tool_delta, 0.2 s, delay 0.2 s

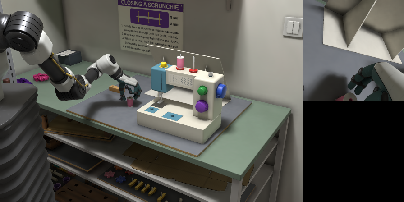R -125 708 1574, 0 100 0, 94 0 34, 40, tips 15 19 124, 24 75 125, 6 74 125, -10 40 66, -21 39 60. Base. Camera 1570, -1 42 91, 100 2 0

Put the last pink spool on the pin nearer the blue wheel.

R500500508500500500501t500501500i500499500m500501500r500500500l500500500 B500500500
